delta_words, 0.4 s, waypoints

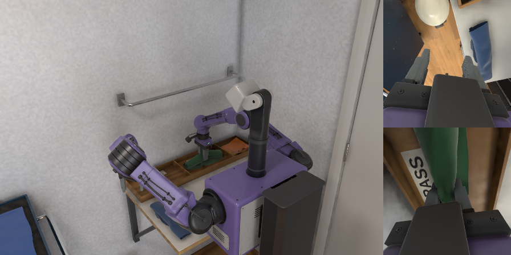R 35 961 1536, 0 100 -1, 58 0 -81, 28. L -277 849 1125, 1 100 0, 100 0 9, 64. Base. Camera 1001, -1 45 89, 100 3 0

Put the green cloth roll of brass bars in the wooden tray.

R left 1 down 3 close 9 L near 1 tipaway 0 B500500500
